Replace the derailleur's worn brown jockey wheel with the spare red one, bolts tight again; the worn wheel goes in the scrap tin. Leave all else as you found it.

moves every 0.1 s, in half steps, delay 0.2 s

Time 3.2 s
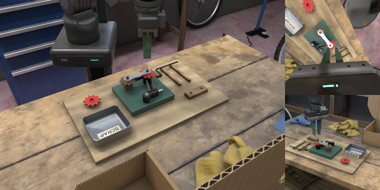C541 R502594402500600500497500600016e461488470

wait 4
R500512496
R499526491
R500540489
R500546489
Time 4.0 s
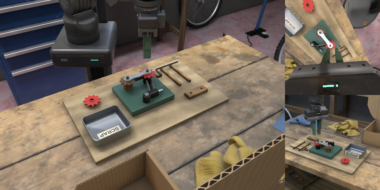C541 R502595402500600500497500600016e462488470

R500538496
R498524499
R497518501
R497514501
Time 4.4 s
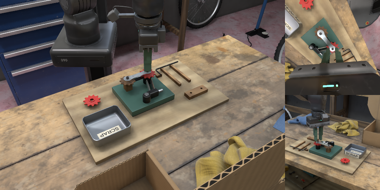C541 R502604399500600500498500600016e466491465

R499506502
hold
hold
R499506502500500500484
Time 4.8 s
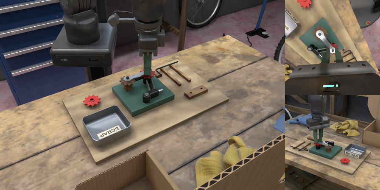C541 R502606399500600500497500600016e467492464

hold
hold
hold
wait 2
R497504501500476500500
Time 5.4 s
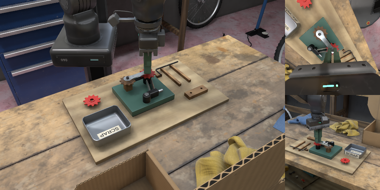C541 R502606399500600500497500600007e466492464

R497500501500434500500
R497498501500406500500
R497498501500398500500
R497498501500398500500
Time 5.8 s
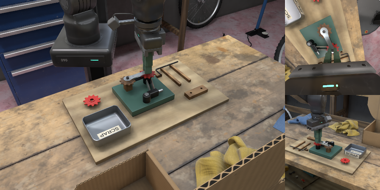C541 R502606399500600500465500594006e466492464

R497498501500398500500
R497498501500398500500
R497498501500398500500
R497498501500420500500
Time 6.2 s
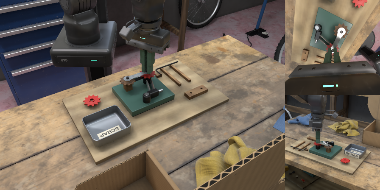C541 R502606399500600500409500542006e466492464

R497498501500462500500
hold
hold
R497498501500500500511
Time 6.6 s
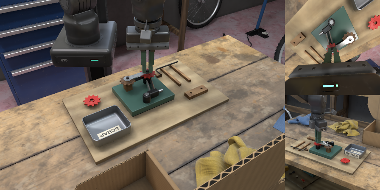C541 R502606399500600500400500497006e466492464

hold
hold
hold
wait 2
R497496501500502500500
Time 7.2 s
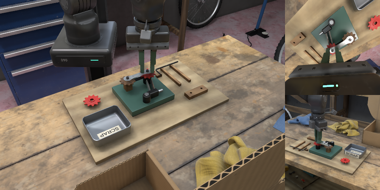C541 R502606399500600500400500497017e466492464

R494486498500508500500
R489476496500520500500
R480478492500552500500
R471486486500584500500
R470492484500598500500
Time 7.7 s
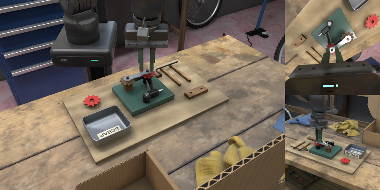C541 R501604399500600500400500505017e465491465

R472496485500600500500
R473500487499600502500
R471502486499600502500
R470506484500594500500
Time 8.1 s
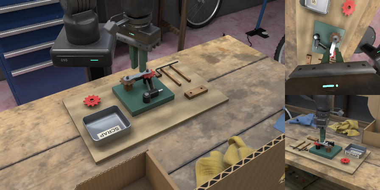C541 R496602395500600500426500568017e462490464

R470512484500584500500
R480516490498552499500
R491518496498520499500
R496512500
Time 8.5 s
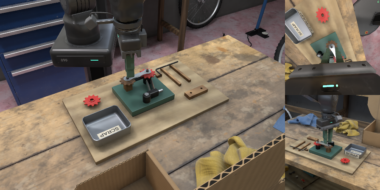C541 R489603391500600501489499599017e461491461

hold
hold
hold
hold
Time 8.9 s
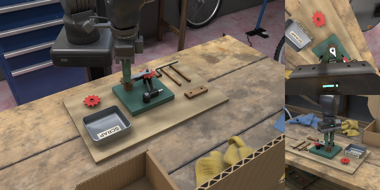C541 R488606391500600500498500600017e461492460

R499498502
hold
hold
R499498502500500500482
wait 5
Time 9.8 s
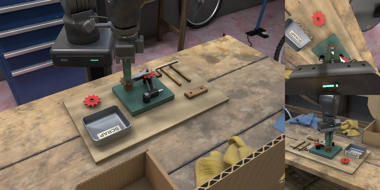C541 R488606391500600500498500600007e461492460

R497498501500474500500
R497498501500426500500
R497498501500394500500
R497498501500386500500
R497498501500384500500
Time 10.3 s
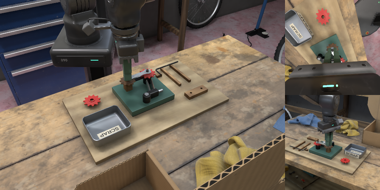C541 R488606391500600500472500596006e461492460

R497498501500384500500
R497498501500384500500
R498498499500384500500
R498498499500384500500
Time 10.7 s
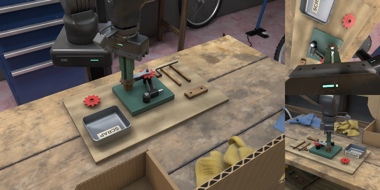C541 R488606391500600500408500539006e461492460

R497498501498384499500
R497498501498384499500
R499498502500384500500
R499498502500384500500
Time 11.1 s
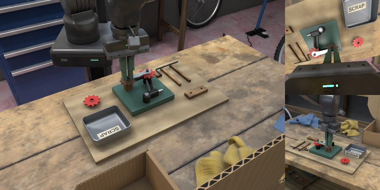C541 R488606391500600500412500453007e461492460

R499498502500384500500
R499498502500384500500
R499498502500384500500
R499498502500384500500
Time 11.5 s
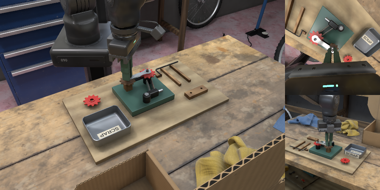C541 R488606391500600500481500402006e461492460

R499498502500384500500
R499498502500384500500
R499498502500384500500
R499498502501384498500
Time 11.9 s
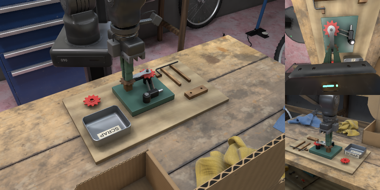C541 R488606391500600500564500423006e461492460

R499498502501384498500
R499498502500412500500
R499498502498458499500
hold
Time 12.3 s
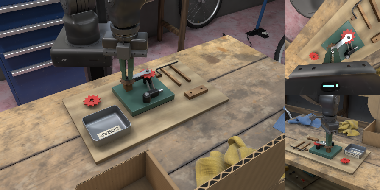C541 R488606391500600500600500502007e461492460

hold
R499498502500500500510
R499498502500500500507
hold
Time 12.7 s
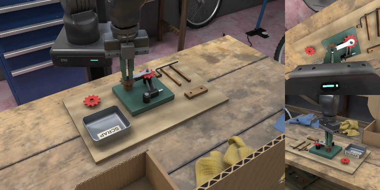C541 R488606391500600500598500520006e461492460

hold
R497500501501508498500
R497500501500548500500
R497498501500592500500
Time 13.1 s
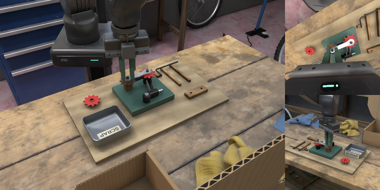C541 R489606391500600500598500520013e461492460

R499498502500610500500
R499498502500614500500
R499498502500614500500
R497498503500614500500
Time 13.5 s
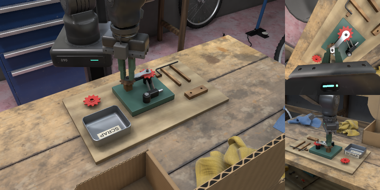C541 R488606391500600500593500463013e461492460

R497500503500614500500
R499500502500614500500
R499498502500614500500
R499498502500614500500
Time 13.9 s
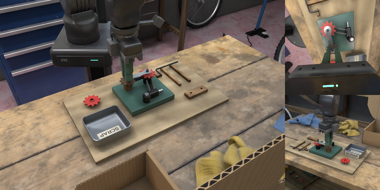C541 R488606391500600500531500405013e461492460

R497498501500614500500
R497498501500614500500
R499498502500614500500
R499498502500612500500
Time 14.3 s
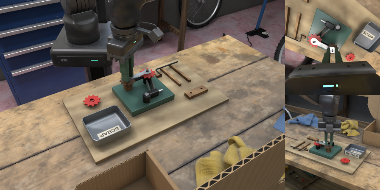C541 R488606391500600500447500415013e461492460

R499498502500612500500
R497500501500614500500
R497500501500614500500
R497498503500614500500
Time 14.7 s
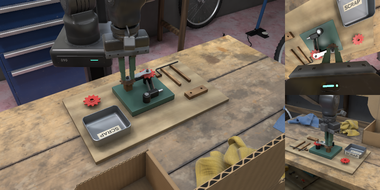C541 R488606391500600500401500485013e461492460

R499498504500614500500
R499498502498614499500
R499498502498614499500
R499498502500614500500
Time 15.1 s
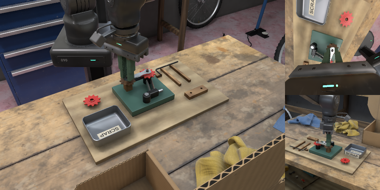C541 R488606391500600500425500566013e461492460

R497498501500614500500
R497498501500606500500
R499498502500566500500
hold
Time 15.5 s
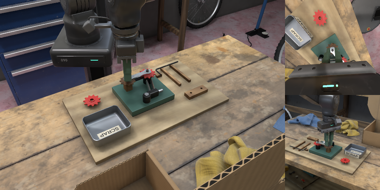C541 R488606391500600500492500600013e461492460

hold
hold
R497500501500500500486
hold
hold
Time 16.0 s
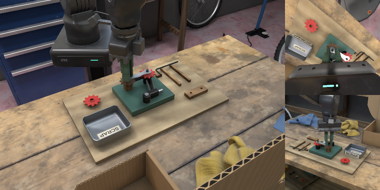C541 R489606391500600500532500595013e461492460

hold
hold
hold
R497498501498474499500
R497498501498428499500
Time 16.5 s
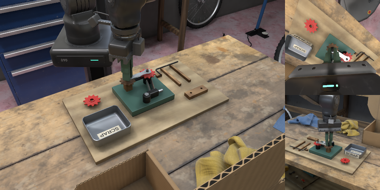C541 R488606391500600500532500595007e461492460

R497498501500396500500
R497498501500388500500
R497498501500386500500
R497498501500386500500
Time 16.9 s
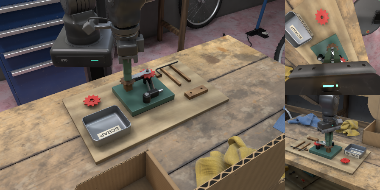C541 R488606391500600500474500597007e461492460

R497498501500386500500
R497498501500386500500
R497498501500386500500
R497498501500386500500
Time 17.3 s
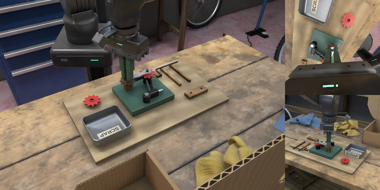C541 R488606391500600500409500542006e461492460

R497498501500386500500
R497498501500386500500
R497498501498386499500
R497498501498386499500
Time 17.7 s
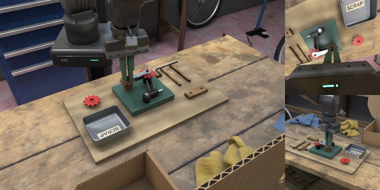C541 R488606391500600500405500468007e461492460

R499498502500388500500
R499498502500388500500
R499498502500386500500
R499498502500386500500
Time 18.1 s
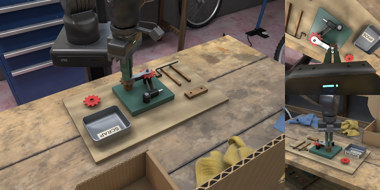C541 R488606391500600500473500404007e461492460

R499498502500386500500
R499498502500386500500
R499498502500386500500
R499498502501386498500
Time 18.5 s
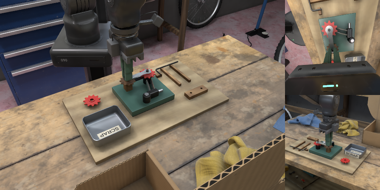C541 R488606391500600500557500418006e461492460

R499498502501386498500
R497498501500386500500
R497498501498412499500
R497498501500458500500
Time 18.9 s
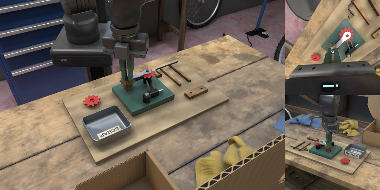C541 R488606391500600500600500491006e461492460

R499498504500490500500
hold
hold
R497498503500500500510
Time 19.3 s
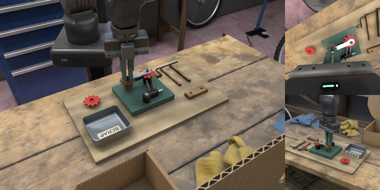C541 R488606391500600500598500520006e461492460

R497498501500500500507
hold
hold
R499498504500526500500
R499498502500574500500
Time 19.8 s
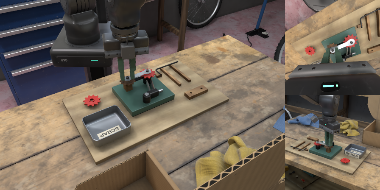C541 R488606391500600500598500520016e461492460

R499498502500604500500
R497498501500612500500
R497498501500614500500
R499498502500614500500
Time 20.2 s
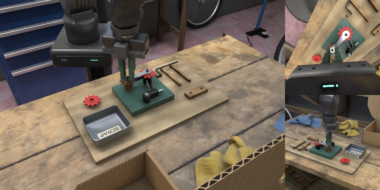C541 R488606391500600500596500473013e461492460

R499500504500614500500
R499500504500614500500
R497498501500614500500
R497498501500614500500
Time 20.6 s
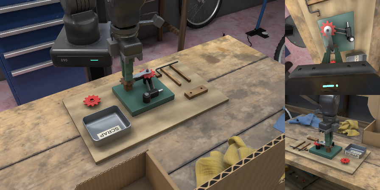C541 R488606391500600500531500405013e461492460

R499498502500614500500
R499498502500614500500
R499498502500614500500
R497498501500614500500
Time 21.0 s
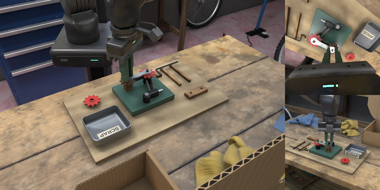C541 R488606391500600500447500415013e461492460

R497498501500612500500
R499498502500612500500
R499498502500614500500
R499500502500614500500
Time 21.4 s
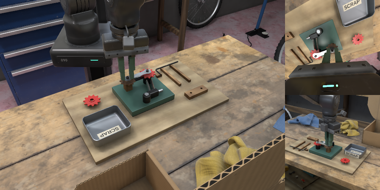C541 R488606391500600500401500485013e461492460

R497500501500614500500
R497498501500614500500
R499498502500614500500
R499498502500614500500
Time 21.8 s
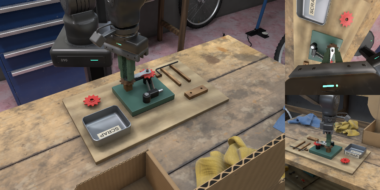C541 R488606391500600500425500566013e461492460

R499498504500614500500
R497498503500614500500
R497498501500588500500
R497500501500542500500
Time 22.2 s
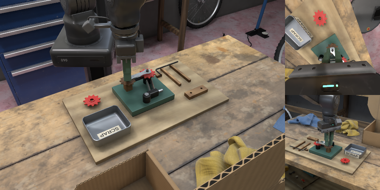C541 R488606391500600500503500600013e461492460

R499500502
hold
hold
R497498501498498499486
hold
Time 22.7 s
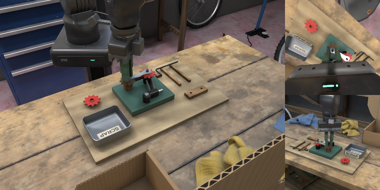C541 R488606391500600501532499595013e461492460

R499498502500500500500
R499498502
hold
hold
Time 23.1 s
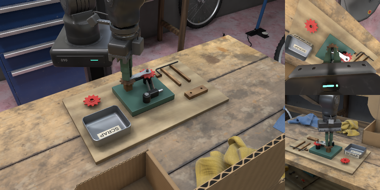C541 R488606391500600500532500595007e461492460

R499498502500474500500
R499498502500428500500
R499498502500396500500
R499498502500388500500
R499498502500388500500
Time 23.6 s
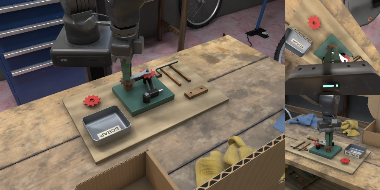C541 R488606391500600500506500600007e461492460

R499498502500386500500
R499498502501386498500
R499498502501386498500
R499498502500386500500
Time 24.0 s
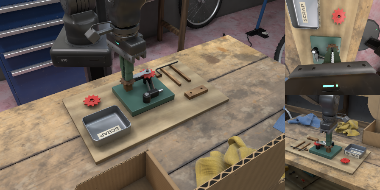C541 R488606391499600500428500569007e461492460

R499498504500386500500
R499498504500386500500
R499498504500386500500
R499498504500386500500
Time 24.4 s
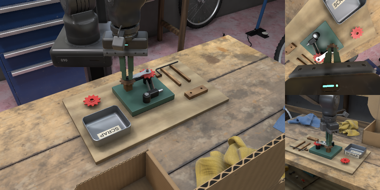C541 R488606391500600500401500490007e461492460

R497498503500386500500
R497498503500386500500
R497498503500386500500
R497498503500386500500
